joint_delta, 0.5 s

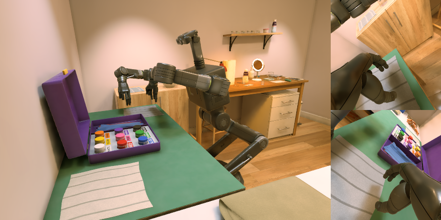R joints 104 49 -78 87 119 -77 -52, 539 -184 84, 1 2 -100, 0 100 2, 62, tips 15 8 124, 24 85 125, 7 85 125, -10 40 66, -21 39 60. L joints 122 4 -95 105 99 -45 12, 347 -182 84, 0 -1 -100, 0 100 -1, 61, tips 15 -9 124, 23 -85 125, 6 -85 125, -10 -40 66, -21 -39 59. Torso joints 133. Base. Camera 684 1145 440, -28 -91 -31, -95 31 -4

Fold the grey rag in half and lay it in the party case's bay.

R502503501506500501504499t500500500i500500500m500500500r500500499l500500500 L503499501504498501507501t500500500i500500500m500500500r500500500l499500500 B499500500
